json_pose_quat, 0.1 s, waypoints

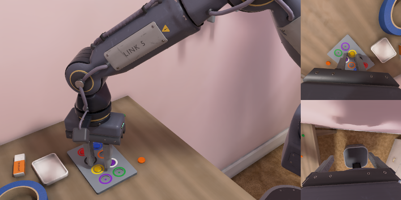R 441 64 989, 0 0 -100, 0 -100 0, 110. L 406 553 790, 0 0 -100, 84 54 0, 27. Camera -20 843 1299, 57 -60 -57, -72 -69 1
{"right": {"position": [0.441, 0.064, 0.989], "rotation": [0.001, 1.000, 0.000, -0.001], "gripper": 0.110}, "left": {"position": [0.406, 0.553, 0.790], "rotation": [0.000, 0.478, 0.878, 0.000], "gripper": 0.027}}

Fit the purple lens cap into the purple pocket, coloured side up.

{"right": {"position": [0.441, 0.063, 0.989], "rotation": [0.000, 1.000, 0.000, -0.001]}, "left": {"position": [0.404, 0.536, 0.795], "rotation": [0.000, 0.474, 0.880, -0.001]}}
